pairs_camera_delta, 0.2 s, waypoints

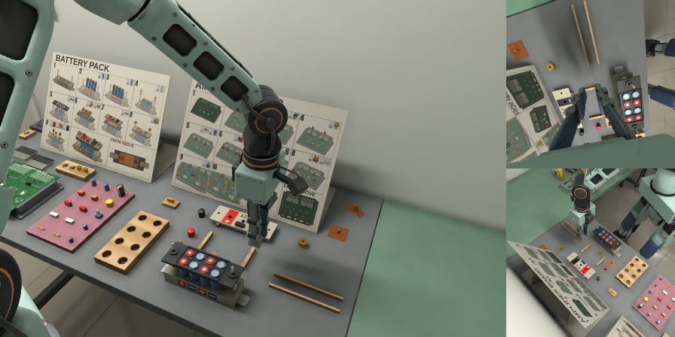R 11 132 779, -2 80 60, -41 54 -74, 22. Base. Camera 675, 2 -80 -59

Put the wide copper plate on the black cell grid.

position x=+129 y=-37 z=+56 rotation rx=+0.4 ry=+0.2 rz=+0.0 | base forward=-1 left=+0 turn_left=+0.0
